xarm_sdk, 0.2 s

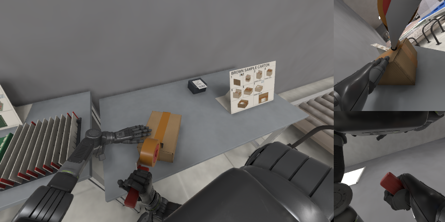R 252 12 244, 72 56 41, -15 -45 88, 0, tips 26 52 113, 21 43 90, 6 32 76, -8 27 73, -20 28 73. L 469 -103 47, -8 -44 -90, 18 88 -44, 30, tips 55 -104 74, 26 -144 97, 4 -153 102, -18 -145 97, -40 -123 85. Base. Head -32 46. Camera 57 -42 702, 59 -37 -72, -53 -85 0
right.set_servo_cartesian([252.5, 12.0, 243.9, 65.0, -14.1, 134.0])
right.set_gripper_position(0)
right.move_thumb(26.5, 51.8, 113.5)
right.move_index(20.7, 43.1, 89.5)
right.move_middle(5.6, 32.3, 75.8)
right.move_ring(-8.4, 26.7, 73.3)
right.move_little(-20.0, 28.5, 73.4)
left.set_servo_cartesian([468.9, -103.4, 47.0, -153.6, 0.4, 168.9])
left.set_gripper_position(262)
left.move_thumb(54.9, -103.8, 74.3)
left.move_index(26.5, -143.6, 97.0)
left.move_middle(4.0, -153.3, 101.8)
left.move_ring(-17.7, -144.7, 97.3)
left.move_little(-40.0, -123.1, 85.2)
base.move(0.0, 0.0, 0.0)
head.move(-32.1, 46.0)

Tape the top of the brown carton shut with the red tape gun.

right.set_servo_cartesian([252.8, 12.3, 241.5, 65.4, -15.8, 134.3])
right.move_thumb(28.2, 66.0, 106.1)
right.move_index(19.8, 36.9, 84.9)
right.move_middle(6.0, 31.8, 71.5)
right.move_ring(-8.2, 26.4, 70.9)
right.move_little(-19.0, 25.2, 66.2)
left.set_servo_cartesian([468.6, -100.3, 36.3, -156.4, -0.2, 169.1])
left.set_gripper_position(131)
left.move_thumb(55.1, -103.7, 75.3)
left.move_index(26.5, -137.7, 102.9)
left.move_middle(3.2, -144.6, 110.6)
left.move_ring(-16.4, -141.5, 101.1)
left.move_little(-39.2, -123.0, 85.0)
base.move(0.0, -0.1, 0.0)
head.move(-31.9, 46.0)
